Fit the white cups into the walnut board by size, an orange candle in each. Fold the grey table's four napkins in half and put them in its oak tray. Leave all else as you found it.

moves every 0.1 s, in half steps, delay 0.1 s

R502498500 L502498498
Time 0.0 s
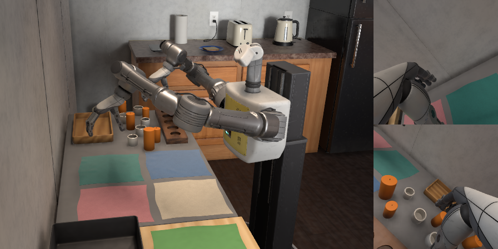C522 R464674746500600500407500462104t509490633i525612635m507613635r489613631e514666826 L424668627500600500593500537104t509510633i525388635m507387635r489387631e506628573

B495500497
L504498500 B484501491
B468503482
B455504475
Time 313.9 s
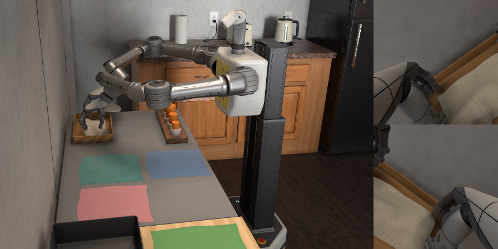C522 R380705769486599497404485477050t513518635i525584636m506584636r489584631e453632850 L389703719497600499597503523050t513482634i524417635m506416635r489416631e473641659

R484494491502500489500
R484494493502500491500
R485494495502500491500
R489494494503500493500
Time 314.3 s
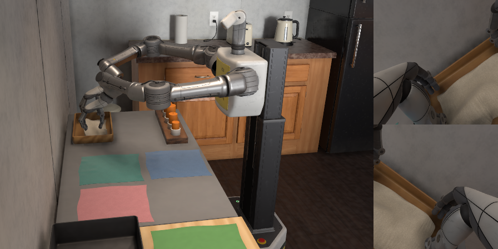C522 R376705768492600498403492477050t513518635i525584636m506584636r489584631e450631845 L389703719497600499597503523050t513482634i524417635m506416635r489416631e473641659

R493496493501500496500
R495496497501500496500
R498498498
hold
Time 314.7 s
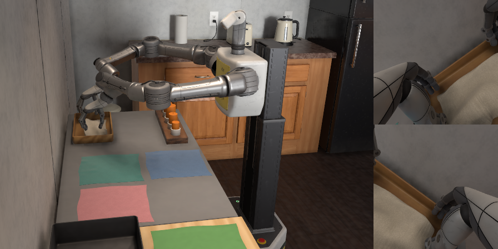C522 R374704767497600500403497477050t513518635i525584636m506584636r489584631e449631842 L389703719497600499597503523050t513482634i524417635m506416635r489416631e473641659

hold
hold
R502498498t501504500i500496500m500496500r500497500 L500500498t501497500i500503500m500504500r500503500
R500500498t501506500i500495500m500495500r500495500 L497500496t501495500i500505500m500505500r500505500
R496502499500500498500t501506500i500494500m500495500r500495500 L493502495500500498500m500505500r500505500
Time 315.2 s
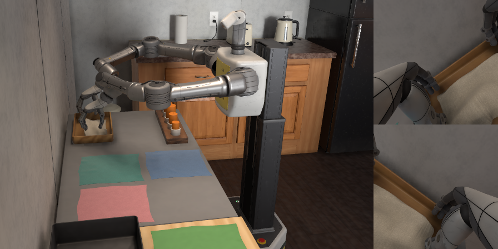C522 R373704767498600500403498477049t513518635i525583636m506583636r489583631e449631842 L389703719497600499597503523049t513482634i524417635m506417635r489416631e473641659

R494504499t500505499i500497500m500498500r500496500 L487504494t501496500i500504500m500504500r500504500
R492506500502502498500t501513497i500493499m500496499 L483508495502500498500i500502500m500501500
R492508500t500501500i500499500m500499500 L482508493502500498500t501489498i500507499m500503499
R494510499500500498500m500499500 L482510491t500499500i500501500m500501500
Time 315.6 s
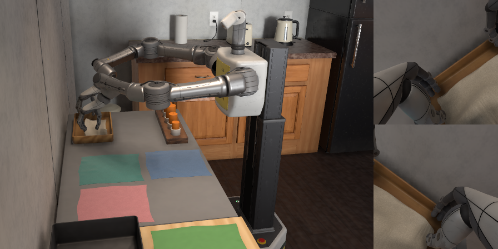C522 R372705767499600500403499477037t514525634i525578636m506578635r489578631e448632841 L386704719499600499597502523038t514477634i524422635m506422635r489422631e472642661

R498514498 L482510493502500498500t500495500i500503500m500502500
R500514498500500500500 L487516496t499504501i500497501m500499501
R502514498 L493518497
R504514499 L500520498m500499500
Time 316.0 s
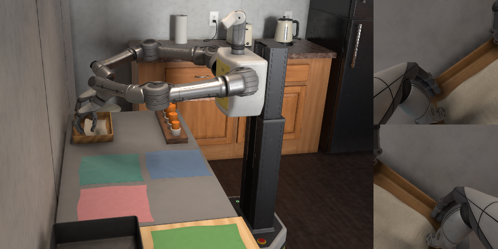C522 R370709767500600500403500477035t514525634i525577636m506577635r489577631e448634839 L382707718501600500597499523031t515472634i524426635m506424635r489422631e471644664

R504512499 L502518498
R502508500 L504514499
R502504500 L504508499
hold
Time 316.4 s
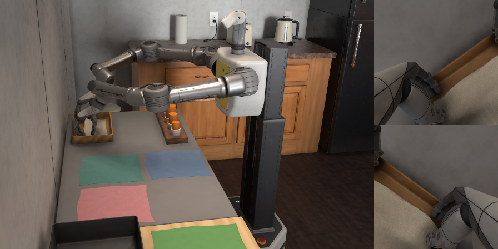C522 R370712767500600500403500477035t514525634i525577636m506577635r489577631e447636839 L381711717501600500597499523035t514475634i524423636m506423635r489422631e471646665

R504498497
hold
hold
R504498499 L502500498
R504500499 L502502500
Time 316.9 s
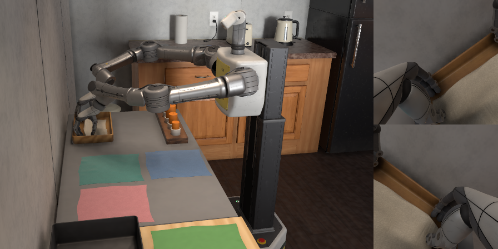C522 R370712767500600500403500477035t514525634i525577636m506577635r489577631e447636839 L381712717501600500597499523036t514475634i524423636m506423635r489422631e471647665

R502504500 L504504499
R502506500 L504506499
R504506497 L504506497
R504506497 L502506500
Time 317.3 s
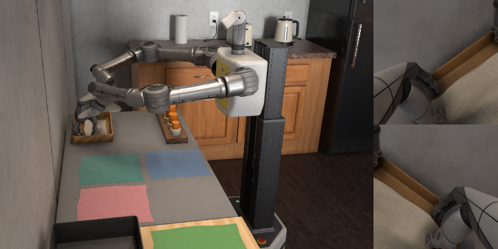C522 R370713767500600500403500477035t514525634i525577636m506577635r489577631e447637839 L381713717501600500597499523036t514475634i524423636m506423635r489422631e471647665

L502504500
R502504500 L504504499
Rt500499500
L502504498i501500499
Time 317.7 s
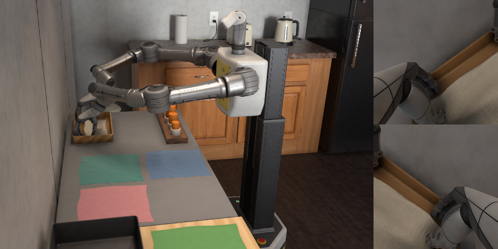C522 R370714767500600500403500477035t514526634i525577636m506577635r489577631e447637838 L381714717500600500597499523036t514475634i524423636m506423635r489422631e471648666

hold
Rt500499500
Rt500501500i500498500m500498500r500498500 Lt500499500i500501500m500502500r500502500
Rt501505500i500494500m500495500r500495500 Lt501496500i500503500m500505500r500505500
Lr500505500
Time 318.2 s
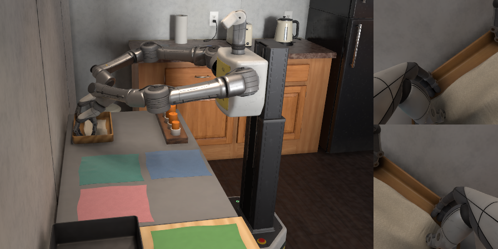C522 R370714767501600500403500477035t514525634i525576636m506576635r489577631e447637838 L381714717501600500597499523035t514475634i525424635m506423635r489423631e471648666

Ri500494500m500495500r500495500 Lt501496500i500503500m500505500r500505500
Rt501505500i500494500m500495500r500495500 Lt501496500i500503501m500505500r500505500
Ri500494500m500495500r500495500 Lt501496500i500503501m500505500r500505500
Rt501505500i500494500m500495500r500495500 Lt501495500i500504500m500505500r500505500
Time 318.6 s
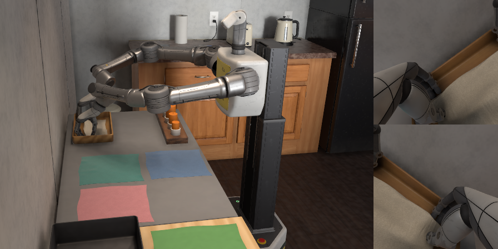C522 R370714767501600500403501477025t515529634i525569636m506570635r489570631e447637838 L382714717501600500597499523028t515473634i525427635m506430635r489429631e471648666

Rt501505500i500494500m500495500r500495500 Lt501495500i500506500m500505500r500505500
Rt501505500i500494500m500495500r500495500 Lt501495500i500506500m500505500r500505500
Rt501506500i500494500m500495500r500495500 Lt501495500i500505500m500505500r500505500
Rt501506500i500493500m500495500r500495500 Lt501495500i500506500m500505500r500505500
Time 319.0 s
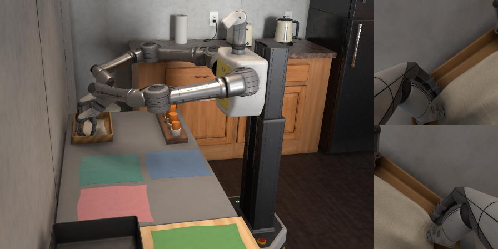C522 R370714767501600500403500477014t516533635i525561636m506563635r489564631e447637838 L382714717501600500597499523018t515469634i525433636m506436635r489436631e471648666

Rt501507500i500493500m500495500r500495500 Lt501494500i500506500m500505500r500505500
Rt501507500i500493499m500495500r500495500 Lt501494500i500506500m500505500r500505500
Rm500495500r500495500 Lt500498500i499507500m500506500r500505500
Rt500502499m500494500r500495500 Lt500499499i499507499m500506499r500505500
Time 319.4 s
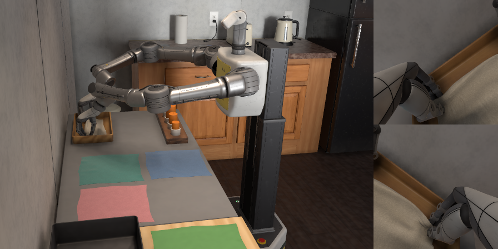C522 R370713767500600500403500477004t516537635i525554636m506558636r489559631e447637838 L382714717501600500597499523010t516466635i525439636m506440636r489441631e471648666

Rt501504498m500496499r500495500 Li499508498m500507499r500505500
Rt503521493i497491496m500495497 Lt502487497m500504498
R504506499t505536485i495484492m499493495 Lt503471491i497512495m500507496
Rt506546477i493478488m499489493 Lt505459482i495518490m499510493
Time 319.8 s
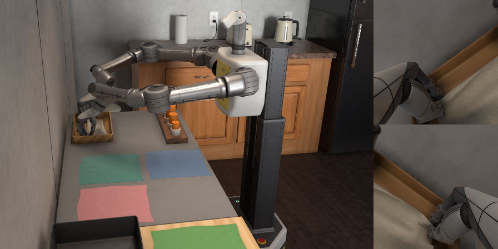C522 R370714767500600500403500477000t516536635i525552635m506554636r489553632e447637838 L381714717501600500597499523005t516467635i525446635m506445636r489447632e471648666

Rt506544477 Lt505459480i495521489m499511493
Rt506543478 Lt505461480
Rt506542478 Lt505462480m500511494
Rt506542478 L502504498t505462480i494523488m500512494
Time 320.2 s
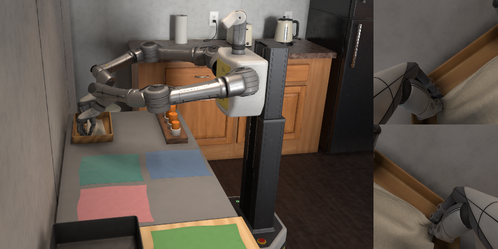C522 R370714767500600500403500477000t517541635i526553635m505554635r489551631e447637838 L381714717501600500597499523000t517459634i525445636m506446635r489448632e471648666

Rt506542478 Lt505462480i494524488
Rt506542478 Lt505462480
Rt506542478 Lt505461480
Rt506542478 Lt505461479m496513493
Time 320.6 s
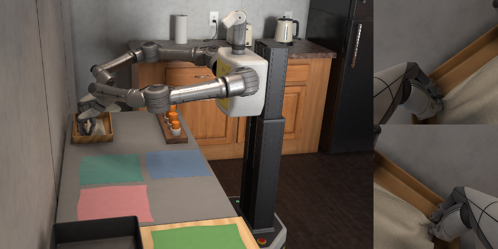C522 R371714767500600500403500477000t517541635i526554636m505555635r489551631e447637838 L381714717501600501597499523000t517459634i526446636m509446635r489448632e471648666

Rt506542478 Lt505461479
Rt506542478 Lt505461479
Rt506542478 Lt505461479
Rt506542478 Lt505461479
Rt506542478 Lt505461479
Rt506541478 Lt505461479
Rt506541478 Lt505461479
Rt506541478 Lt505461479
Rt506542478 Lt505461479
Rt506542478 Lt505461479
Rt506541478 Lt505461479
Rt506541478 Lt505461479
Rt506541478 Lt505461479
R502502500t506541478 L502502498t505461479
R502500500t506541478 L504500497t505461479
R502496500t506541478 L504494499t505461479
R504490499t506541478 L506488499t505461479
R506482501t506541478 L506482499t505461479
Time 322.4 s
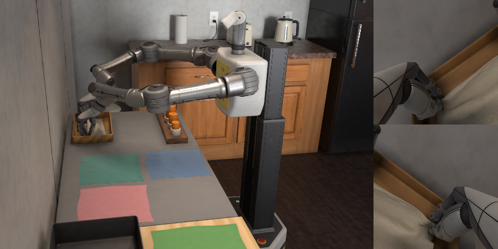C522 R370713767500600500403500477000t517541635i526553636m505555635r489551631e447637839 L381713718501600501597499523000t517459634i526446636m509446635r489448632e471647665

R508478500t506541478 L508480499t505461479
R508476500t505540478 L508478500t505461479e500502502
R506478499t505540478 L506480501t505461479
R506480499t505540478 L506480501t505461479
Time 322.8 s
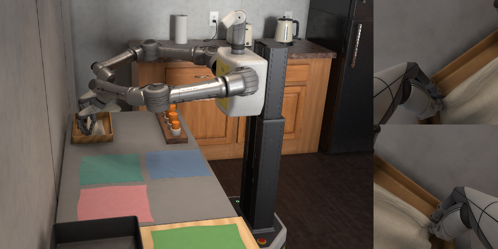C522 R371709768500600500403500477000t517543634i526554636m505553634r489551631e448635840 L382709718501600501597499523000t517459634i526446636m509446635r489448632e472646664

R506482499t505540478 L506480499t505461479
R506482499t505540478 L506480499t505461479
R506482499t505540478 L506484499t505461479
R504486499t505540478 L506488499t505461479
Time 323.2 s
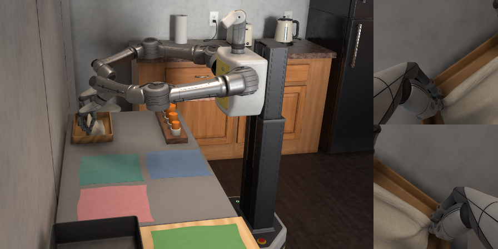C522 R372706767500600500403500477000t517543634i526554636m505553634r489551631e448633841 L383706718501600500597499523000t517459634i526446636m509446635r489448632e472644663

R504490499t505540478 L504492499t505461479
Rt505540478 Lt505461479
Rt505540478 Lt505461479
Rt505540478 Lt505461479
Rt505540478 Lt505461479
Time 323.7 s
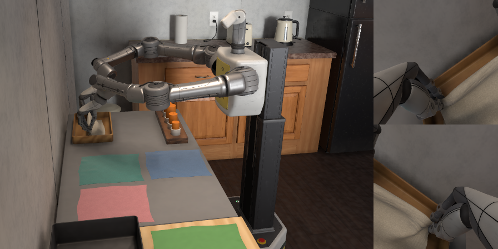C522 R372705768500600500403500477000t517543634i526554636m505553634r489551631e448632841 L383705718501600500597499523000t517459634i526446636m509446635r489448632e472643663

Rt505540478 L504496497t505461479
R504496499t505540478 Lt505461479
R504492499t505540478 L504494499t505461479
R504488499500500502500t505540478 L506490501498500502500t505461479
R506486501t505540478 L508486500t505461479
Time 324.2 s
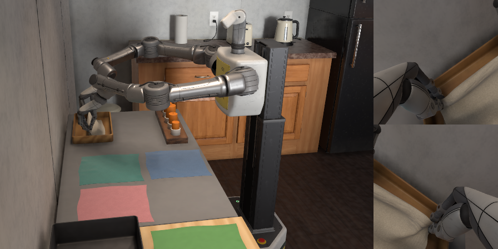C522 R372704768500600500403500477000t517543634i526554636m505553634r489551631e448631841 L383704718501600500597499523000t517459634i526446636m509446635r489448632e472643663

R510482500500500502500t505540478 L508482500t505461479
R510480500498500502500t505540478 L510478500500500502500t505461479
R510476500499500504500t505540478 L510474500501500504500t505461479
R512474500t505540478 L512474500499500504500t505461479
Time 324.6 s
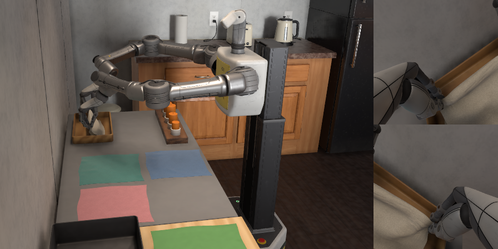C522 R374701768498600499403498477000t517543634i526554636m505553634r489551631e449629843 L385701718499600500597501523000t517459634i526446636m509446635r489448632e472641662

R513470502501500504500t505540478 L515472501499500504500t505461479
R515472501t505540478 L515472501499500504500t505461479
R515472501499500504500t505540478 L515472501t505461479
R516474501t505540478 L516474501498500502500t505461479
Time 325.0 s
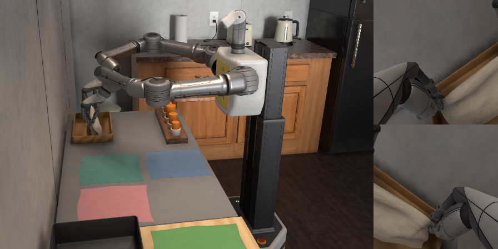C522 R376695768496600499403496477000t517543634i526553636m505553634r489551631e450626845 L387695719496600499597505523000t517459634i526446636m509446635r489448632e473638659

R518474501498500502500t505540478 L519474503498500502500t505461479
R519474503t505540478 L519474503499500504500t505461479
R521474502500500502500t505540478 L521476504t505461479
R521476502501500504500t505540478 L523476504500500502500t505461479
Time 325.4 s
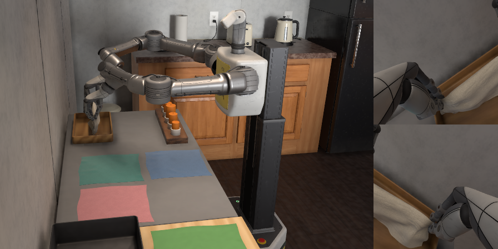C522 R379690769494600498403494477000t517543634i526553636m505553634r489551631e452623848 L390690719493600498597507523000t517459634i526446636m509446635r489448632e473635657

R521476502t505540478 L523476504500500502500t505461479
R521476504498500502500t505540478 L521476502t505461479
R519478503t505540478 L519478503498500502500t505461479
R516482501500500502500t505540478 L517480503t505461479
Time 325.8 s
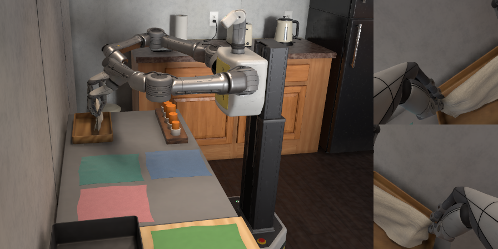C522 R383686770492600498403491477000t517543634i526553636m505553634r489551631e454621851 L394686720492600498597508523000t517459634i526446636m509446635r489448632e474632655

R514484499500500502500t505540478 L515484501500500502500t505461479
R512486500t505540478 L512488500t505461479
R510490500t505540478 L510490500t505461479
R508492499t505540478 Lt505461479
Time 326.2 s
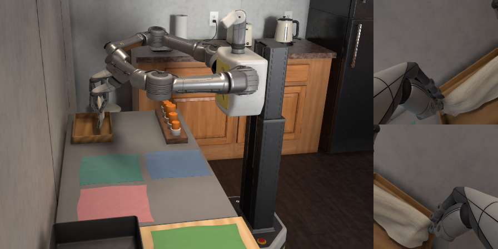C522 R385683770491600498403490477000t517543634i526553636m505553634r489551631e456619853 L396683721490600498597510523000t517459634i526446636m509446635r489448632e474630654

Rt505540478 L504496501t505461479
Rt505540478 Lt505461479
R502498500t505540478 Lt505461479
Rt505540478 Lt505461479
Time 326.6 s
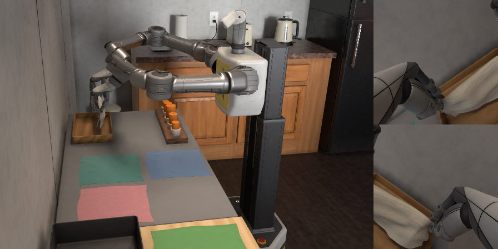C522 R385682770491600498403490477000t517543634i526553636m505553634r489551631e456618853 L397682721491600498597510523000t517459634i526446636m509446635r489448632e474629654

Rt505540478 Lt505461479
Rt505540478 Lt505461479
R502498500500500502500t505540478 Lt505461479
Rt505540478 Lt505461479
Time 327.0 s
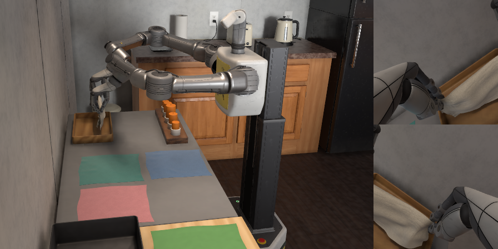C522 R385682770491600498403490477000t517543634i526553636m505553634r489551631e456618853 L397682721491600498597510523000t517459634i526446636m509446635r489448632e474629654

R504498497t505540478 Lt505461479
Rt505540478 Lt505461479
Rt505540478 Lt505461479
Rt505540478 Lt505461479
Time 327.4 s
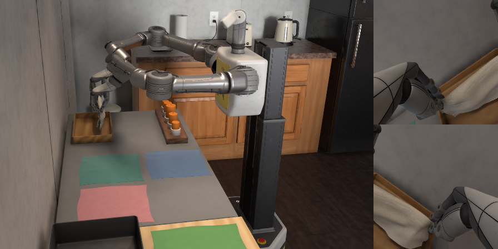C522 R385682770490599498403490477000t517543634i526553636m505553634r489551631e456619853 L397682721491600498597510523000t517459634i526446636m509446635r489448632e474629654

Rt505540478 Lt505461479
Rt505540478 Lt505461479
Rt505540478 L504498497t505461479
R504498499t505540478 Lt505461479
R506500499t505540478 L506500499t505461479
R508500500t505540478 L508502500t505461479
R510500500t505540478 L510504500t505461479
R510502500t505540478 L512504500t505461479
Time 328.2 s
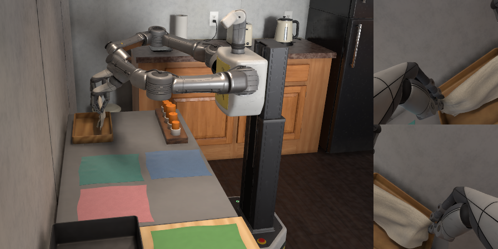C522 R386683770490599498403490477000t517543634i526553636m505553634r489551631e456619854 L397683721491600498597510523000t517459634i526446636m509446635r489448632e475630654

R512504500t505540478 L515506501t505461479
R512506500t505540478 L515508501500500502500t505461479
R510508500498500500500t505540478 L517508503t505461479
R504512499t505540478 L519510503t505461479
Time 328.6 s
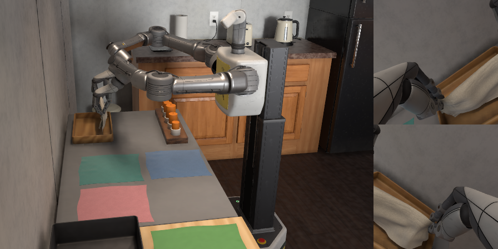C522 R387684771490599498403490477000t517543634i526553636m505553634r489551631e457619854 L399684722490600498597510523000t517459634i526446636m509446635r489448632e475630653

R497516496t505540478 L519512503t505461479
R493518495t505540478 L516516501t505461479
R491516496t505540478 L510520500t505461479
R489514496t505540478 L504522497t505461479
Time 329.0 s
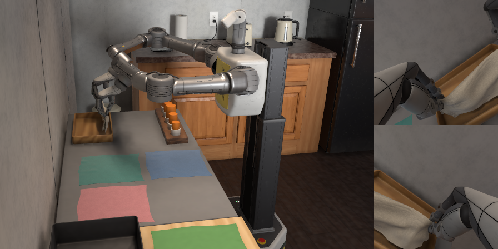C522 R387688770490599497403490477000t517543634i526553636m505553634r489551631e456621854 L403687723490599498597511523000t517459634i526446636m509446635r489448632e475632652

R489514496t505540478 L495520497t505461479
R489514496t505540478 L491520496t505461479e498522509
R487512496t505540478e491508485 L487518496t505461479e498522509
R487512494t505540478e489506484 L485516497t505461479e496520509
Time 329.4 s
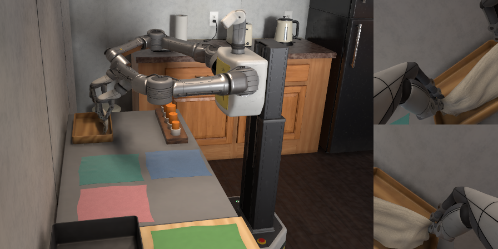C522 R384691770490599497403490477000t517543634i526553636m505553634r489551631e455624852 L402692722490599498597510523000t517459634i526446636m509446635r489448632e475634653

R487508494t505540478 L485512495t505461479
R489516494t505540478 L486520492t505461479
R487512494t505540478 L484516493t505461479
R487512496t505540478 L485516495t505461479
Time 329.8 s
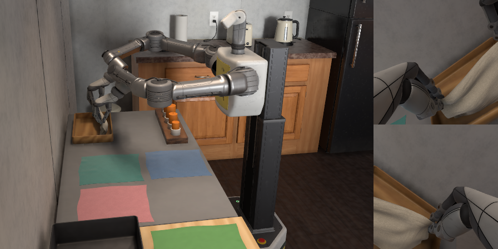C522 R381694769490599497403490477000t517543634i526553636m505553634r489551631e453625850 L398696721490599498597510523000t517459634i526446636m509446635r489448632e475637654

R487512496t505540478 L485514495t505461479
R487512494t505540478 L485514495t505461479
R487512494500500502500t505540478 L483516495t505461479
R487512496t505540478 L482516493t505461479
